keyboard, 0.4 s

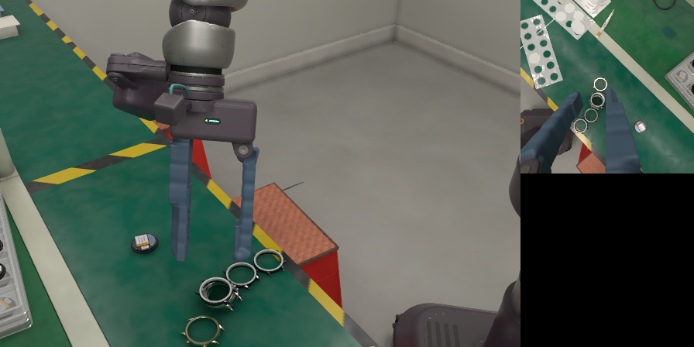R -90 454 454, -8 90 -42, -100 -8 3, 55. Camera 1316, 0 60 80, 100 0 0

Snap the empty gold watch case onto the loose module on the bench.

> a10 f46 s44 k4 e12 j1
